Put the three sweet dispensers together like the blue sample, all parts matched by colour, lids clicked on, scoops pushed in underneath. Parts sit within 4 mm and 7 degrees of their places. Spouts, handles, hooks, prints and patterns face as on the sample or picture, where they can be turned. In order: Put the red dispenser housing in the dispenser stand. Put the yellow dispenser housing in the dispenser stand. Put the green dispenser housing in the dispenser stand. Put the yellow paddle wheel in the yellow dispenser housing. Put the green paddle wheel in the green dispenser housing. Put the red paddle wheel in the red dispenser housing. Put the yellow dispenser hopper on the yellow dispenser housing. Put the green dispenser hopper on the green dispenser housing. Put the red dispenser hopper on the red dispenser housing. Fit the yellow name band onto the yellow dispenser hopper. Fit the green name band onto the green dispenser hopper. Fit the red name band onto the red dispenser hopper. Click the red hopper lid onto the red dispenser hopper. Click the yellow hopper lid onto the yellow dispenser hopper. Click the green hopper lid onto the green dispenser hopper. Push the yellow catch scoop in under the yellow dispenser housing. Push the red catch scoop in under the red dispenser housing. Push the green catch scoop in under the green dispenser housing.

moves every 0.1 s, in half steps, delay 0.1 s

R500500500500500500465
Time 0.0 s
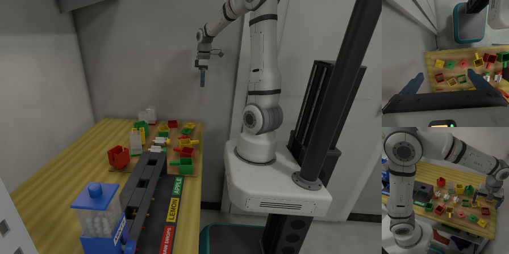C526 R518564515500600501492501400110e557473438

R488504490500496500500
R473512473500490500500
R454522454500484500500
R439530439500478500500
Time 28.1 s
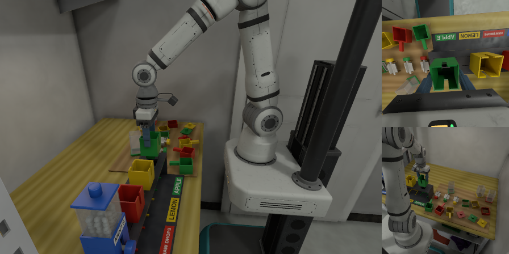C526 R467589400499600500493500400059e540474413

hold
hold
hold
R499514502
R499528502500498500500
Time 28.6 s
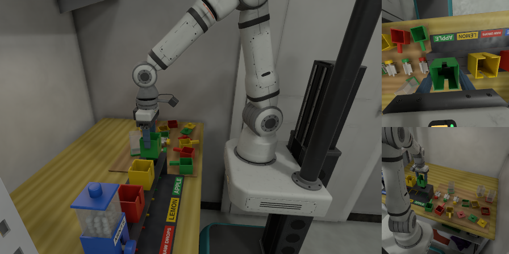C526 R467589399499600500492500400059e540474412

R499532502
R500524500
R500520500
R500520500
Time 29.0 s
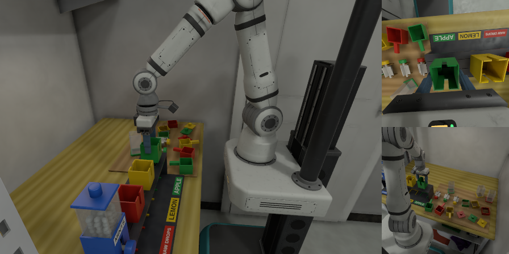C526 R467595400499600500493500400059e536475411

R500522500
R500520500
hold
R502506501
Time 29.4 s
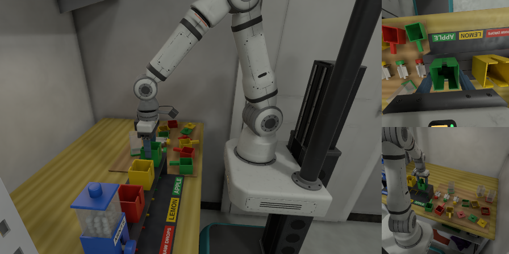C526 R467599399500600500493500400059e533476411

hold
hold
R502506501498500499515
hold
hold
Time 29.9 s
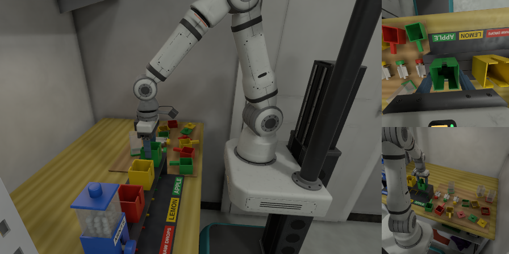C526 R467599399500600500493500400061e533476411

hold
hold
hold
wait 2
R523488499
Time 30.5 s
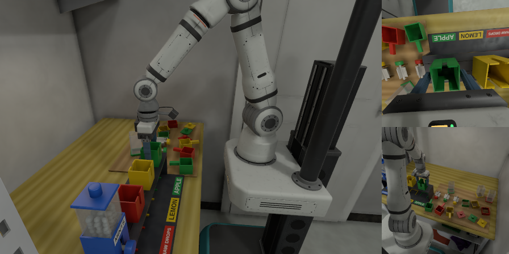C526 R467600399500600499493499400074e533476411

R551476497
R580464500
R591464510500500500472
R570482545500500500500
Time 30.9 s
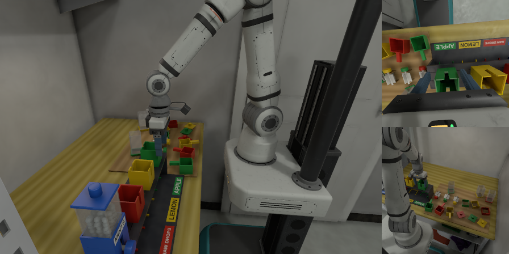C526 R479594399499600499493499400074e543473412

R538506579
R504526600
R486536605
R480540605
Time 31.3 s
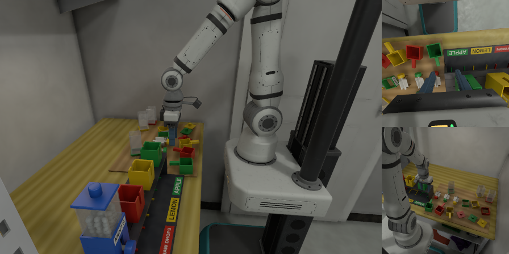C526 R486596416499600499493499400046e552471416

R477540606
R477540608
R477540608
R477540606
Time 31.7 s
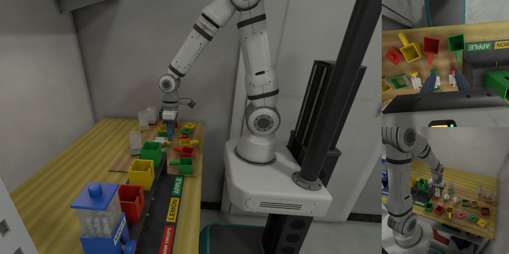C526 R482604438500600499493499400046e540474423

R475540605
R476540604
R477538600
R483530581
